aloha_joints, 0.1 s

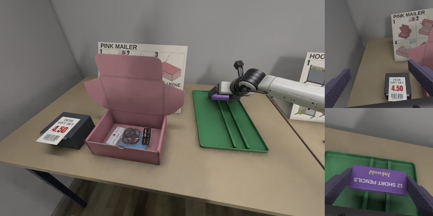R joints 87 45 -94 79 -127 52 55, 722 -314 33, 70 -8 -71, -11 -99 0, 117. L joints -16 79 80 138 -91 96 35, 371 394 330, 87 5 -50, 1 -100 -7, 128. Torso joints 225. Base. Head 0 40. Camera 155 0 424, 77 0 -64, 0 -100 0
[-0.280, 1.384, 1.393, 2.410, -1.593, 1.672, 0.603, 1.00, 1.511, 0.781, -1.646, 1.374, -2.211, 0.900, 0.960, 0.91, 0.225, 0.000, 0.000, 0.000, -0.001, 0.699]

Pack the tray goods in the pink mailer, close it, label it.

[-0.280, 1.383, 1.394, 2.411, -1.593, 1.672, 0.603, 1.00, 1.523, 0.785, -1.641, 1.382, -2.201, 0.914, 0.952, 0.83, 0.225, 0.000, 0.000, 0.000, -0.001, 0.699]
